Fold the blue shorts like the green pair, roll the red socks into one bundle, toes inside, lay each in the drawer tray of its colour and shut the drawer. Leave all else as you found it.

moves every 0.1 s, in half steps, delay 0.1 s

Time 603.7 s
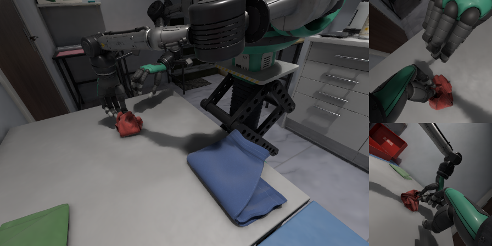C535 R458568398462582457446442439041t514519624i521574625m504574625r487575622l473577610e467507508 L443575373529586459551449430000t513462625i522449626m505448626r488453622l472451609e513511337

L491512505495498497500
L493510504497498497500
hold
hold
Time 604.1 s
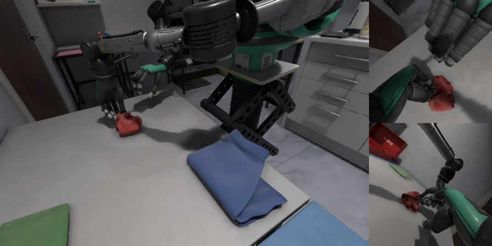C535 R458568398462582457446442439041t514519624i521574625m504574625r487575622l473577610e467507508 L442577374532585457550447432000t513462625i522449626m505448626r488453622l472451609e511511341

hold
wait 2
R502500506 L499500503
R501498510 L499500503501500502500
R502498518 L497502505
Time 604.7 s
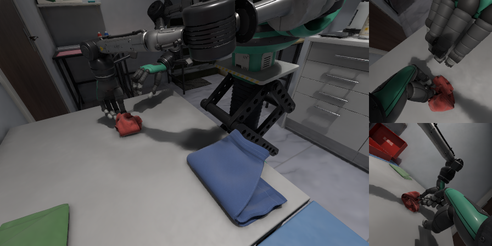C535 R459568398462582457446443439041t514519624i521574625m504574625r487575622l473577610e468507510 L442577374532585457550447432000t513462625i522449626m505448626r488453622l472451609e511511341

R502498525 L497502505503500501500
R504498526 L496504508503500503500
R504498526e528504535 L496504506503500503500
R502498527500498500500 L496506506505500503500
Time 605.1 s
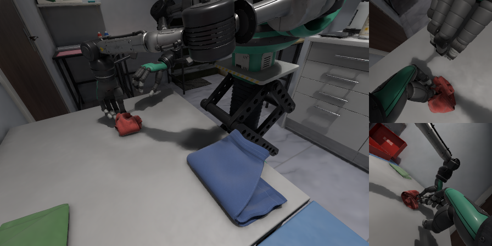C535 R459568402462582457446442439041t514519624i521574625m504574625r487575622l473577610e471507514 L441577375531586458551448431000t513462625i522449626m505448626r488453622l472451609e511512341

R503498528 L496506506506500504500
R502496527500496500500 L496508506506500506500
R504498526500496500500 L496510506506500506500
R500498521500496500500 L497508505506500504500
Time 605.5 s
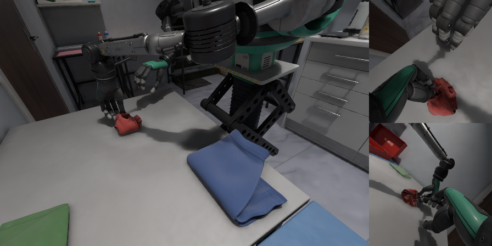C535 R460567409463582456447442438041t514519624i521574625m504574625r487575622l473577610e479506523 L440579376528588462553453429000t513462625i522449626m505448626r488453622l472451609e512513340

R501500515 L499506504505500503500
R498500507
hold
hold
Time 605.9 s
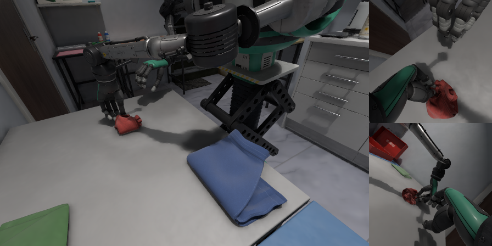C535 R460567411463582456448443437041t515519624i521574625m504574625r487575622l473577610e481505525 L440580377526590464553456428000t513462625i522449626m505448626r488453622l472451609e512514340

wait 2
Lt506467484
Lt505476489i498511495m500505496r499495500l499496500
L500498500t503495497i499496500m499494499r499486501l499490501
Lt502509500i500488500m499489500r500484500l499483501
Lt502512500i500487500m500488500r501490500l500488500
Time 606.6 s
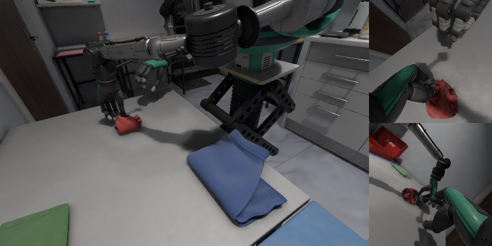C535 R460567411463582456448443437041t515519624i521574625m504574625r487575622l473577610e481505525 L440580377526590465553456428001t513461623i521445626m504444625r487444622l471444610e512514340

Lt502513501i500488499r501493500
Lt501505500i500495499m500497500r500496500l501496499
Lt500501500i500500499
hold
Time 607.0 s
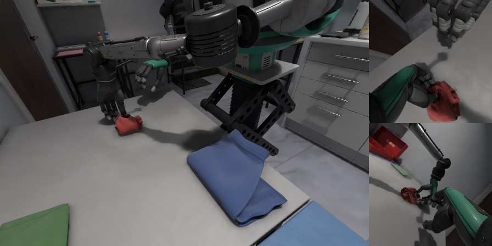C535 R460567411463582456448443437041t515519624i521574625m504574625r487575622l473577610e481505525 L440580377526590465553456428025t515473624i521433625m504434625r488435622l472434609e512514340

Li500501500
L498498501t500499500
L497496503
L496494506503500501500
L494494508505500503500
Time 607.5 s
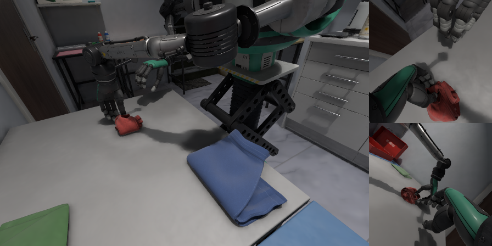C535 R460567411463582456448443437041t515519624i521574625m504574625r487575622l473577610e481505525 L439580377526590465553456428023t515472624i521435625m504435625r487434622l472432609e512514340

L493492511506500504500
L492488513506500504500
L492484513506500506500
L491478511509500508500
